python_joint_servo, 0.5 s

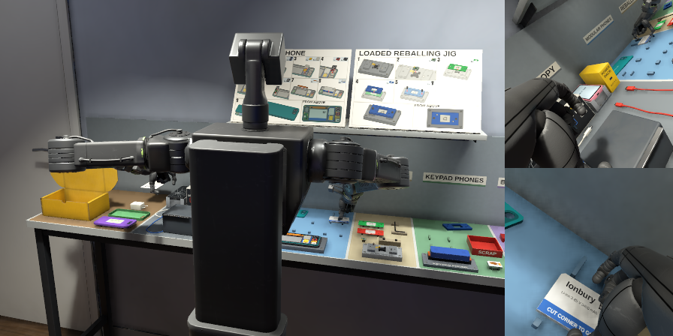R joints 72 30 -97 59 70 -30 42, 676 -166 16, -2 22 -97, 100 5 -1, 37, tips 12 5 94, 13 73 96, 6 36 62, -8 34 56, -18 33 50. L joints 93 108 -107 109 135 -42 -56, 385 419 172, 15 -30 -94, -81 51 -29, 39, tips 12 -4 96, 12 -74 97, 5 -36 62, -8 -33 55, -18 -33 49. Torso joints 770. Base. Camera -1007 -287 667, 93 26 -26, 27 -96 0
right.servo_j([1.254, 0.522, -1.699, 1.030, 1.226, -0.532, 0.740])
right.gripper.move(0.037)
right.move_thumb(0.012, 0.005, 0.094)
right.move_index(0.013, 0.073, 0.096)
right.move_middle(0.006, 0.036, 0.062)
right.move_ring(-0.008, 0.034, 0.056)
right.move_little(-0.018, 0.033, 0.050)
left.servo_j([1.627, 1.890, -1.871, 1.911, 2.360, -0.736, -0.984])
left.gripper.move(0.039)
left.move_thumb(0.012, -0.004, 0.096)
left.move_index(0.012, -0.074, 0.097)
left.move_middle(0.005, -0.036, 0.062)
left.move_ring(-0.008, -0.033, 0.055)
left.move_little(-0.018, -0.033, 0.049)
torso.move(0.770)
base.move(0.000, 0.000, 0.000)

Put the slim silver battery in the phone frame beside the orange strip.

right.servo_j([1.227, 0.492, -1.697, 0.982, 1.218, -0.508, 0.737])
right.move_ring(-0.009, 0.034, 0.055)
left.servo_j([1.628, 1.890, -1.872, 1.911, 2.361, -0.737, -0.985])
left.move_thumb(0.013, -0.004, 0.096)
left.move_index(0.013, -0.075, 0.097)
left.move_ring(-0.008, -0.034, 0.055)
